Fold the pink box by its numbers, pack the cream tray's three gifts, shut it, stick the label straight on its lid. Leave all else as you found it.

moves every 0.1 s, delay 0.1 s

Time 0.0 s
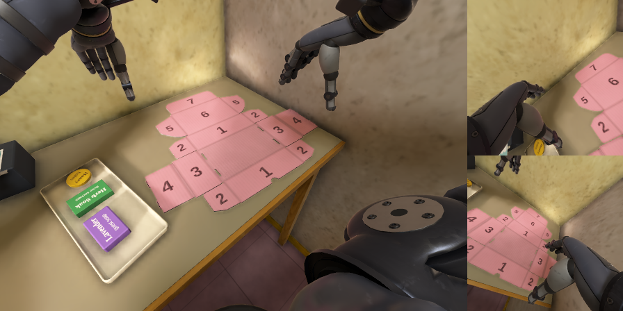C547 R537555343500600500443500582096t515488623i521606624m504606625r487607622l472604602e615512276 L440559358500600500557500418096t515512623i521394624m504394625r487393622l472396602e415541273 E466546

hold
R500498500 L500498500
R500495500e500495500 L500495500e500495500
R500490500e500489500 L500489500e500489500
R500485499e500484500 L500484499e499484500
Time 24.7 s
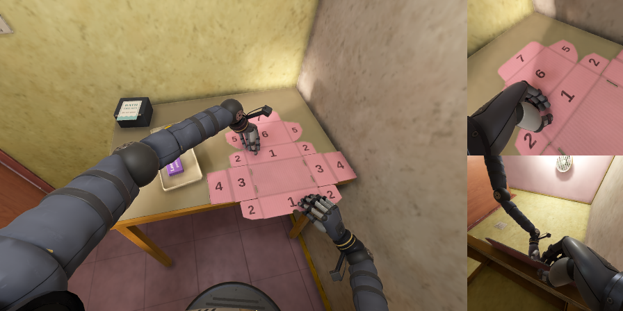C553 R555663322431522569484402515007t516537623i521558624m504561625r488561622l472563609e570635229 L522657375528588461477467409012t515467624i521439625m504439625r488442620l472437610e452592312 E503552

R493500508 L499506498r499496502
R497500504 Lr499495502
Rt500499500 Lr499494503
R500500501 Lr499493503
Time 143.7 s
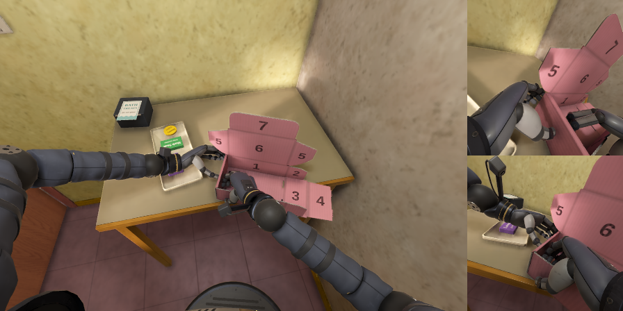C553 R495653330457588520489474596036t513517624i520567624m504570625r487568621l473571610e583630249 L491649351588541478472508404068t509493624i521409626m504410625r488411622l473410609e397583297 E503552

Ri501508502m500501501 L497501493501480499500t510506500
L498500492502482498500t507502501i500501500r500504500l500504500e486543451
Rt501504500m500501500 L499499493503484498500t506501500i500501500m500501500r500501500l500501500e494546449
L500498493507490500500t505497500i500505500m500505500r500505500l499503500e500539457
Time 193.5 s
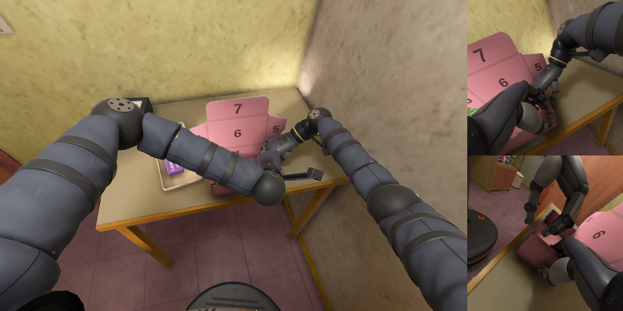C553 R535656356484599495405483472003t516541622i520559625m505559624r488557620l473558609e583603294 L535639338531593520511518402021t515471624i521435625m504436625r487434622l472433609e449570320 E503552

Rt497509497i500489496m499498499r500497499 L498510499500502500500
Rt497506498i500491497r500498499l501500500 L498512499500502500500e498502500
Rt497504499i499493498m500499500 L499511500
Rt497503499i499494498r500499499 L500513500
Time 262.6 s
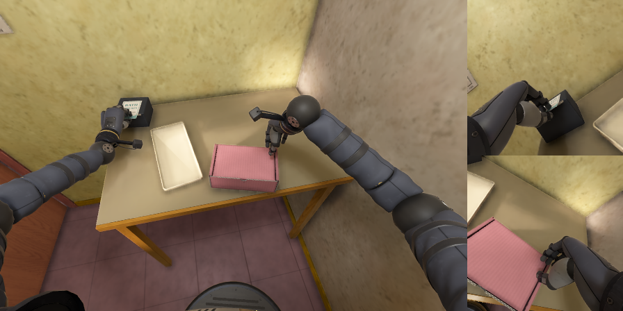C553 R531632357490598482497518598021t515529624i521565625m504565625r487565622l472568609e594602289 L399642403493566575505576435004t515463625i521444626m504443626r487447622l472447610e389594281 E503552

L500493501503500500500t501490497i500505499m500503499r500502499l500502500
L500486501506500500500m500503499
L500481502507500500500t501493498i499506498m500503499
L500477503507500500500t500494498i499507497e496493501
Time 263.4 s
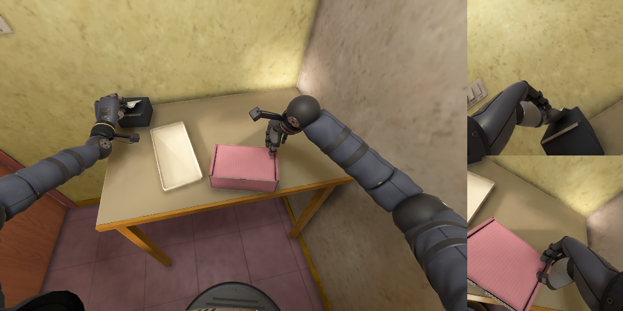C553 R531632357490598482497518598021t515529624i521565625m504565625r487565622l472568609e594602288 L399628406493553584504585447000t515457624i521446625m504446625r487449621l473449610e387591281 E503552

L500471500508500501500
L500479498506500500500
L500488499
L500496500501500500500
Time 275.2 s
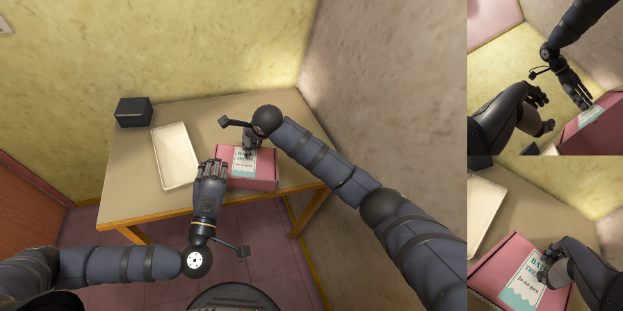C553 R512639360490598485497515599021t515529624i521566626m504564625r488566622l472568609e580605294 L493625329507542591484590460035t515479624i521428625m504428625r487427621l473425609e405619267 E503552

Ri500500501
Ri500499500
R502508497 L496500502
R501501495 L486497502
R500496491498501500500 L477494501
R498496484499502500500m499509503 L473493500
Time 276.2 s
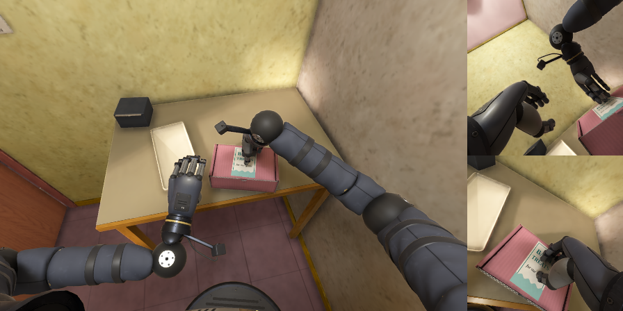C553 R511638352490598484499516599027t515529624i521565626m503575629r488566622l472568609e581607291 L478621328507542591484590460035t515478624i521428625m504428625r487427621l473425609e392611264 E503552

R501512498m500493498 L494499501
R501510497m500493498 L498500501
R501505496m500495499
R501497496
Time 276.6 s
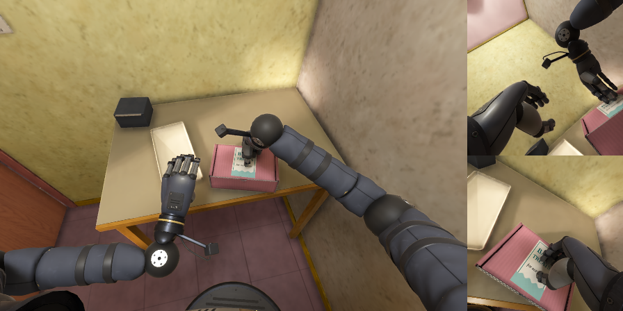C553 R512640351490598484499516599021t515529624i521565626m504565625r488566622l472568609e582607290 L475621328507542591484590460035t515478624i521428625m504428625r487427621l473425609e389608262 E503552

R500493493
R498493486
R497499482
R498505486 L500500499
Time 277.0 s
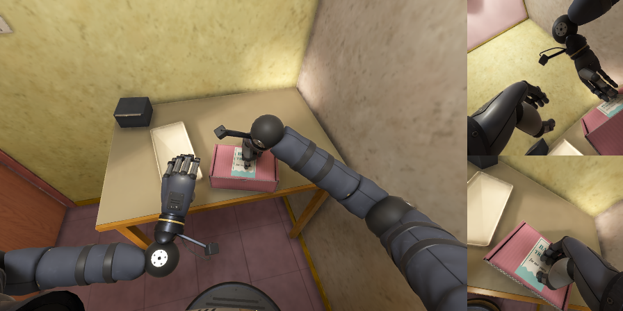C553 R511638345490598483499517599021t515529624i521565626m504564625r488566622l472568609e583608289 L475621328507542591484590459035t515478624i521428625m504428625r487427621l473425609e389608262 E503552

R499508492
R500509497
R501507499
R501506499
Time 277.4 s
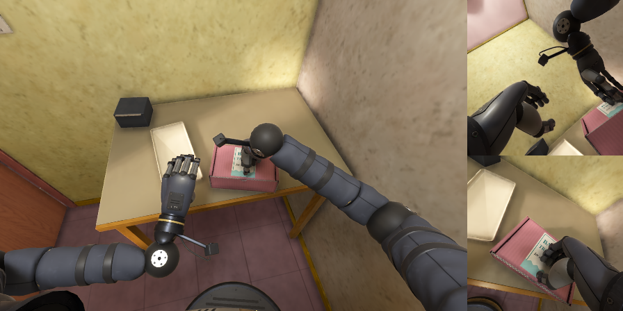C553 R511640343490598483499517599020t515529624i521564625m504563625r488566622l472568609e584610287 L475621328507542591484590460035t515478624i521428625m504428625r487427621l473425609e389608262 E503552

Rm501502501
hold
Rm501503501
Rr500499500
hold
Rm499504502r499500499 L500499500
L500499499
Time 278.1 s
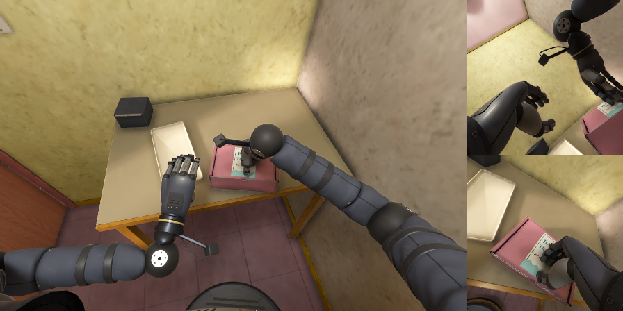C553 R511640344490598484499516599020t515529624i521564625m505563624r488565622l472568609e584610287 L475621328507542591484590460035t515478624i521428625m504428625r487427621l473425609e389608263 E503552

Rr500501500
Rm499505502
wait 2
R501505499i500502500m500506502
R502504499
R502499498m500506503
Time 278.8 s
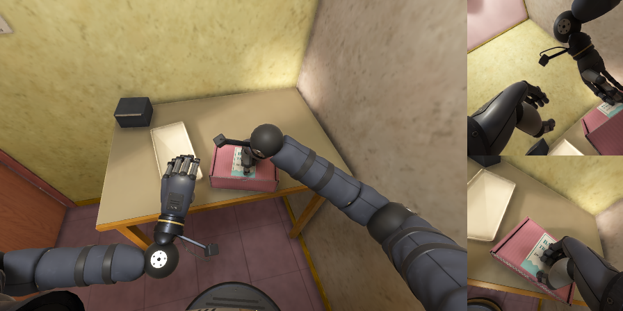C553 R511640343490598484499516599021t515529624i521565625m504564624r488566622l472568609e584610287 L475620328507542591484590460035t515478624i521428625m504428625r487427621l473425609e389608262 E503552

R501494497i500501501
R499493491i500499500
R497495484m500499500
R498501483m500496498
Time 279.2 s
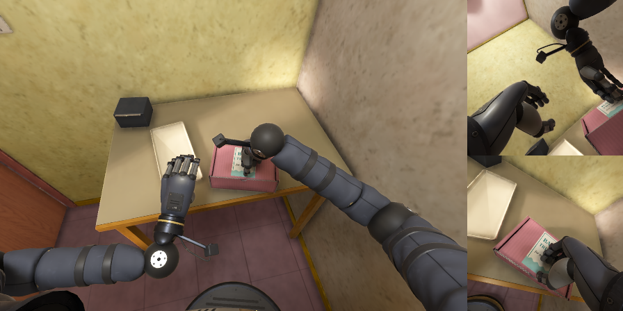C553 R510638339490598483499517599023t515529624i521565625m504569627r488566622l472568609e584610286 L475620328507542591484590459035t515478624i521428625m504428625r487427621l473425609e389608262 E503552

R499507488m500496498
R500510494
R500509499
R501506500
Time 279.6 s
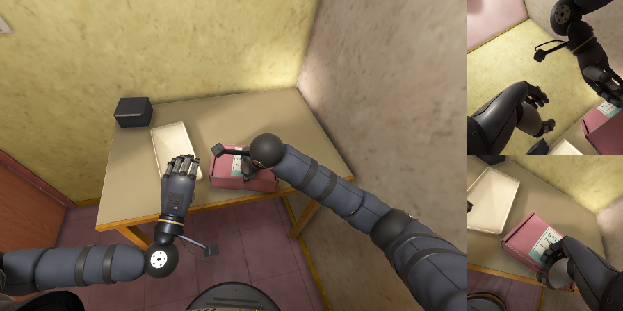C553 R510640336490598483499517599020t515529624i521564625m504564624r488566622l472568609e585612284 L475620328507542591484590460035t515478624i521428625m504428625r487427621l473425609e389608262 E503552

R501504499
R500499499
R498494499i500501501m500502502e499496505
R492492501
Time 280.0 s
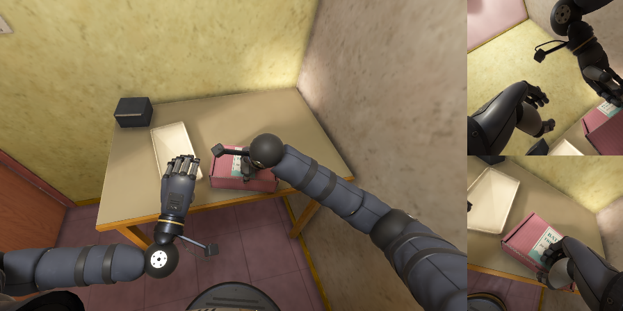C553 R510639336490598483499517599021t515529624i521565625m504565625r488566621l472568609e584611285 L475621328507542591484590459035t515478624i521428625m504428625r487427621l473425609e389608262 E503552

R485493502
R484500501m500499499
R488506501
R495509501
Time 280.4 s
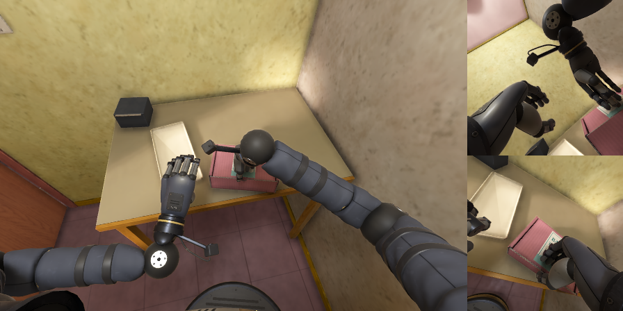C553 R505639336490598483499517598021t515529624i521565626m504565625r488566621l472568609e581611287 L475621328507542591484590459035t515478624i521428625m504428625r487427621l473425609e389608262 E503552

R499508500
R501506500
R501505499m500501501
R501500500i500501500m500502501
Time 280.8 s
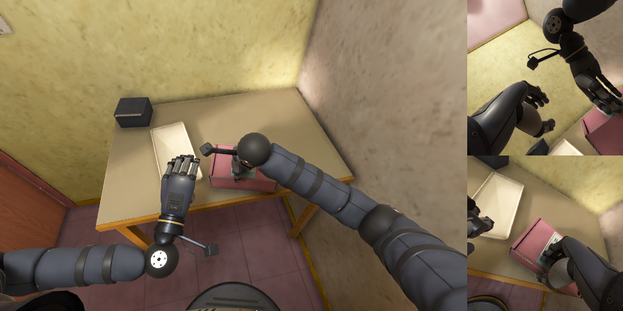C553 R504640337490598484499516599020t515529624i521564625m504563625r488566621l472568609e579612287 L475621328507542591484590460035t515478624i521428625m504428625r487427621l473425609e389608262 E503552

R501495501
R502492508m500502501
R502492515
R502498516
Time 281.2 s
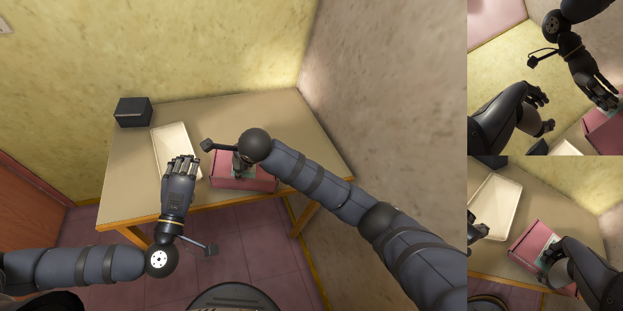C553 R504638339490598483499517598021t515529624i521565625m504565626r488566621l472568609e579611288 L475621328507542591484590459035t515478624i521428625m504428625r487427621l473425609e389608262 E503552

R501505513m500499499
R501509507
R501508502
R500506500 L500500500
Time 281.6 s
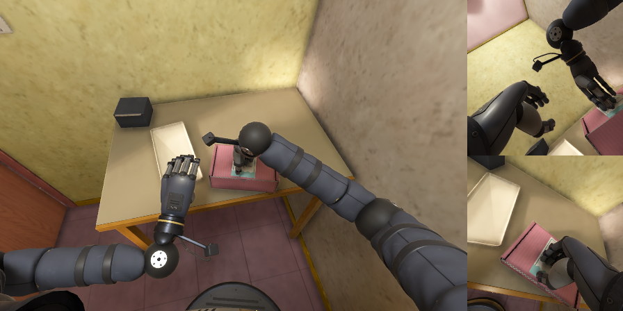C553 R505640344490598483499517599020t515529624i521564625m504564624r488566621l472568609e578610289 L475621328507542591484590459035t515478624i521428625m504428625r487427621l473425609e389608262 E503552

Rm500501501
R501501500
R501495501m500502501
R501492508m500503501
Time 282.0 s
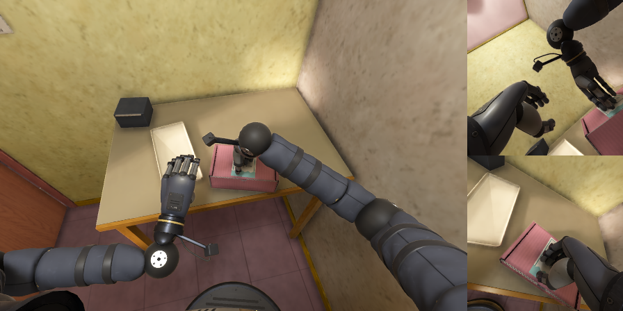C553 R505640344490598483499517599021t515529624i521565625m504564625r488566621l472568609e578610289 L475621328507542591484590459035t515478624i521428625m504428625r487427621l473425609e389608262 E503552

R501491515m500501501
R502497516
R502505513m500499500
R501509508
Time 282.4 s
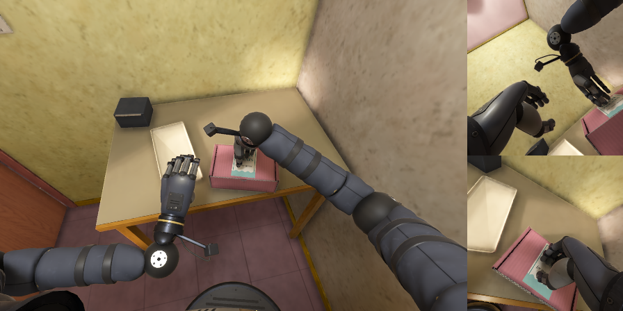C553 R505639350490598482499518598021t515529624i521565625m504565626r488566621l472568609e576608292 L475621328507542591484590459035t515478624i521428625m504428625r487427621l473425609e389608262 E503552

R501508503e502499500
R500506500
R500506499
R500501499m500502501
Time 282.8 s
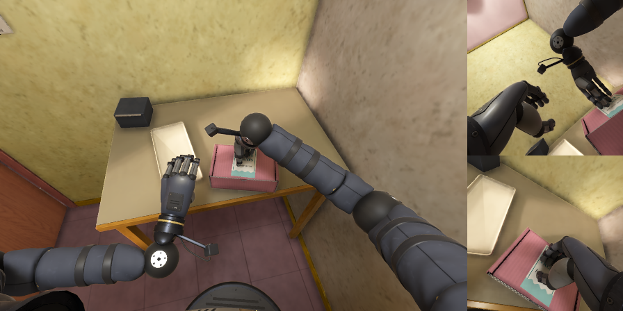C553 R505640352490598484499516599020t515529624i521564625m504563624r488566621l472568609e577607292 L475621328507542591484590460035t515478624i521428625m504428625r487427621l473425609e389608262 E503552

R501496500m500503501
R501492507m500503501
R502491514m500501500
R502497516
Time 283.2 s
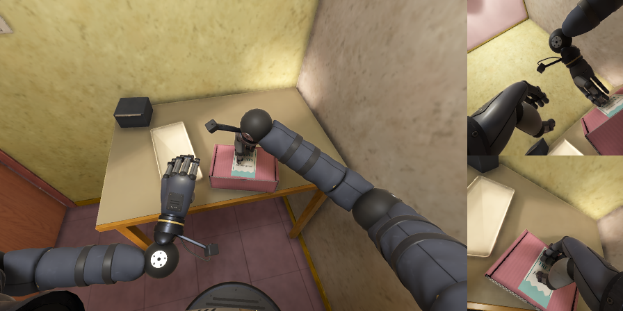C553 R506638354490598483499517598022t515529624i521565625m504566625r488566621l472568609e576605294 L475621328507542591484590459035t515478624i521428625m504428625r487427621l473425609e389608262 E503552

R501504515m500499500
R501508509
R501509503
R501507500
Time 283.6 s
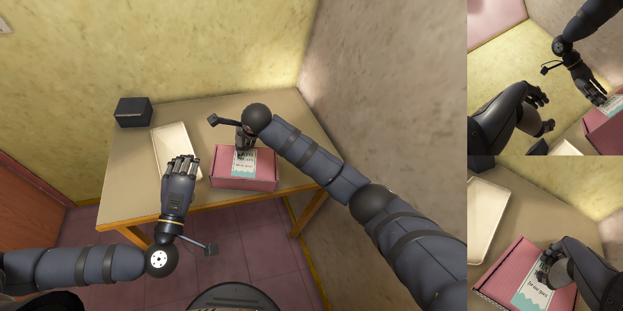C553 R506640359490598483499517599021t515529624i521565625m504564625r488566621l472568609e575605295 L475621328507542591484590459035t515478624i521428625m504428625r487427621l473425609e389608262 E503552

R501506499
R501502498
R501497498m500502501
R500493499
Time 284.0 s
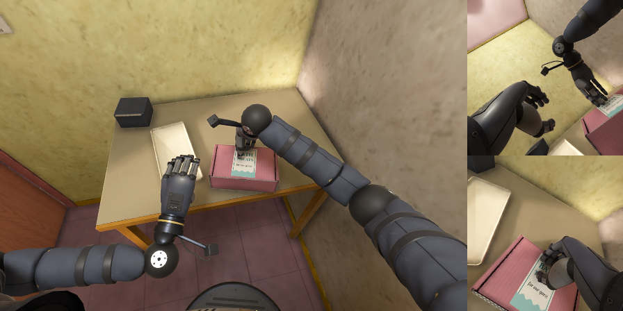C553 R506639359490598483499517599021t515529624i521565625m504564625r488566621l472568609e575605295 L475621328507542591484590459035t515478624i521428625m504428625r487427621l473425609e389608262 E503552

R500490500
R500492499
R500496500
hold
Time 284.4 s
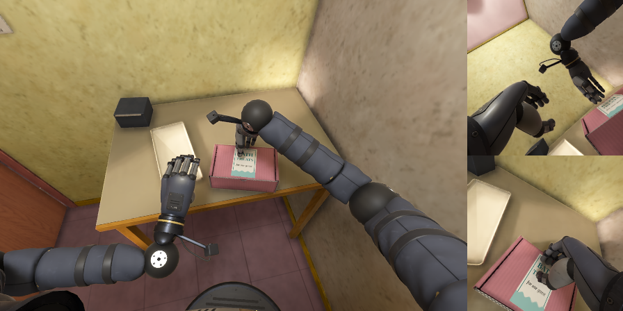C553 R506636359490598483499517598021t515529624i521565625m504565625r488566621l472568609e575604295 L475621328507542591484590460035t515478624i521428625m504428625r487427621l473425609e389608262 E503552

hold
R511485500t500497500i500503500m500503500r500503500l500503500
R523471501t500489500i500511500m500511500r500511500l500511500
R532468504t500488500i500512500m500511500r500511500l500511500
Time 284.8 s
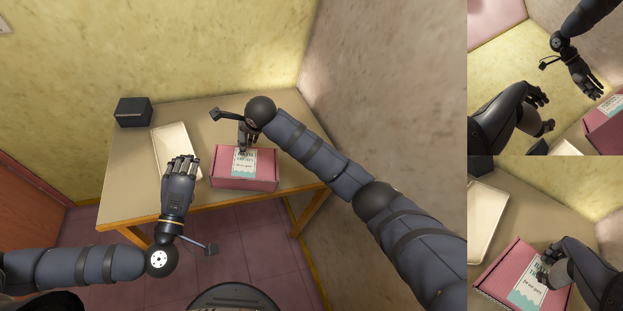C553 R511630359490598483499517599030t515525624i521569625m504570625r487570622l472572609e578602296 L475621328507542591484590459035t515478624i521428625m504428625r487427621l473425609e389608262 E503552

R535472505t500492500i500508500e524486502
R535474506r500503500l500503500e525485501
R533476505
R526481504
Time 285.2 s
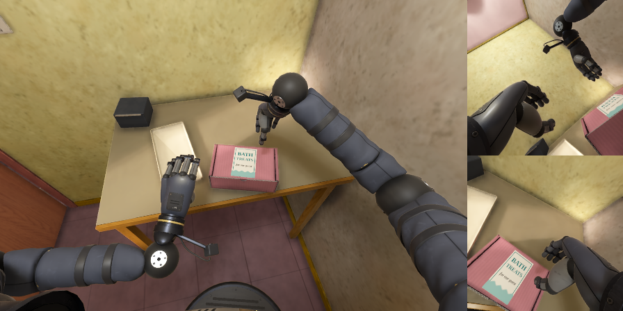C553 R526619361490598483499517599045t515517624i521577625m504577625r487578622l472580609e588596296 L475621328507542591484590459035t515478624i521428625m504428625r487427621l473425609e389608262 E503552

R517488503
R508494502
hold
hold
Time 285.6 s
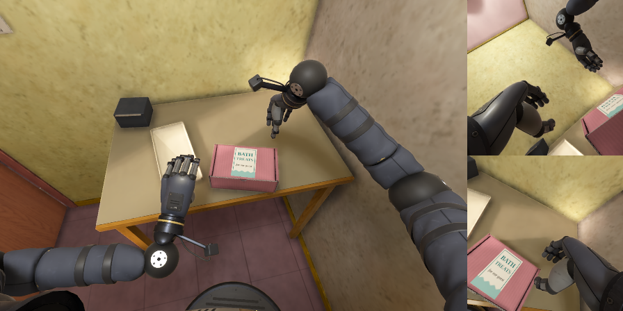C553 R530615362490598483499517598045t515517624i521577625m504577625r487578622l472580609e591594296 L475621328507542591484590459035t515478624i521428625m504428625r487427621l473425609e389608262 E503552

hold
hold
hold
hold
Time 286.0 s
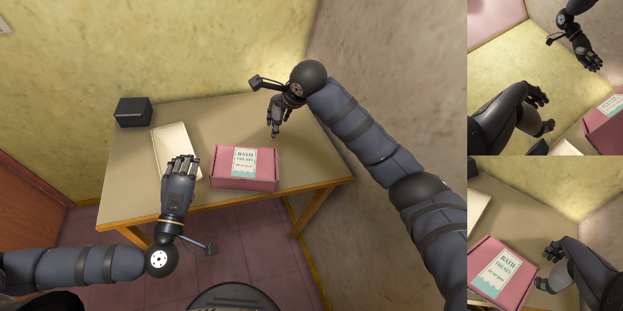C553 R530615362490598483499517598045t515517624i521577625m504577625r487578622l472580609e591595296 L475621328507542591484590460035t515478624i521428625m504428625r487427621l473425609e389608262 E503552

hold
hold
hold
hold
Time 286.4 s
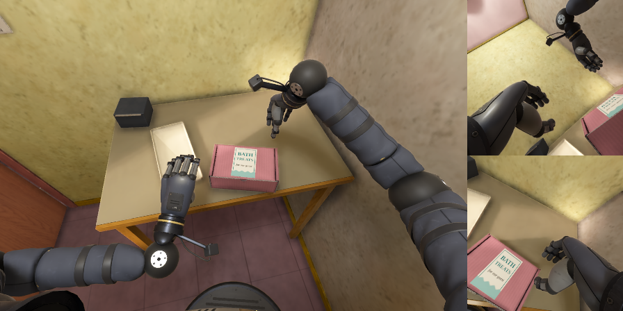C553 R530615362490598483499517598045t515517624i521577625m504577625r487578622l472580609e591594296 L475621328507542591484590459035t515478624i521428625m504428625r487427621l473425609e389608262 E503552

done
